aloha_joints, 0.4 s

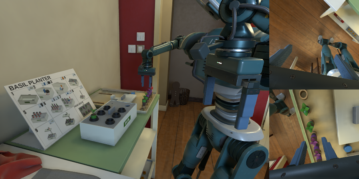R joints 61 103 -74 129 87 -76 -39, 277 -420 140, 0 0 -100, 91 -41 0, 39. L joints 99 91 -70 138 113 -108 51, 252 329 293, 0 -1 -100, 0 -100 1, 110. Torso joints 473. Base. Camera 490 643 447, -12 -95 -30, -99 12 0
[1.719, 1.588, -1.215, 2.416, 1.969, -1.893, 0.896, 1.00, 1.068, 1.800, -1.289, 2.248, 1.527, -1.333, -0.682, 0.36, 0.473, 0.000, 0.000, 0.000]

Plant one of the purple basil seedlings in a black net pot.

[1.720, 1.589, -1.215, 2.416, 1.969, -1.893, 0.896, 1.00, 1.017, 1.845, -1.358, 2.233, 1.484, -1.226, -0.731, 0.36, 0.473, 0.000, 0.000, 0.000]
